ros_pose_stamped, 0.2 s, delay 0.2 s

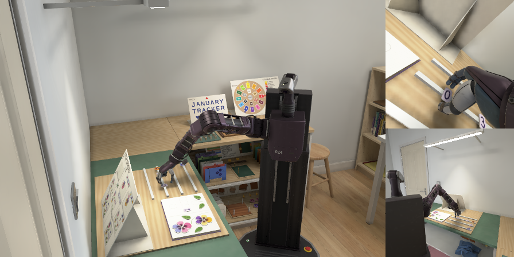R 279 -589 848, 5 2 -100, 50 -87 1, 41, tips 13 13 105, 20 66 106, 5 66 106, -8 34 55, -18 33 50. Base. Camera 1783 -24 1819, -89 -24 -39, -25 97 -3
pose: {position: {x: 0.2793, y: -0.5887, z: 0.8477}, orientation: {x: -0.965, y: -0.259, z: -0.028, w: 0.004}}
gripper: {position: 0.0411}
thumb: {thumb_x: 0.0127, thumb_y: 0.0126, thumb_z: 0.1045}
index: {index_x: 0.0197, index_y: 0.0662, index_z: 0.1055}
middle: {middle_x: 0.0054, middle_y: 0.0665, middle_z: 0.1055}
ring: {ring_x: -0.0085, ring_y: 0.0337, ring_z: 0.0552}
little: {little_x: -0.0176, little_y: 0.0330, little_z: 0.0495}
base: {forward: 0.0000, left: 0.0000, turn_left: 0.000}

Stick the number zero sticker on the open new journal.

pose: {position: {x: 0.2741, y: -0.5966, z: 0.8418}, orientation: {x: -0.966, y: -0.257, z: -0.028, w: -0.003}}
gripper: {position: 0.0405}
thumb: {thumb_x: 0.0126, thumb_y: 0.0129, thumb_z: 0.1045}
index: {index_x: 0.0197, index_y: 0.0663, index_z: 0.1055}
middle: {middle_x: 0.0054, middle_y: 0.0666, middle_z: 0.1055}
ring: {ring_x: -0.0085, ring_y: 0.0338, ring_z: 0.0546}
little: {little_x: -0.0173, little_y: 0.0330, little_z: 0.0496}
base: {forward: 0.0000, left: 0.0000, turn_left: -0.001}
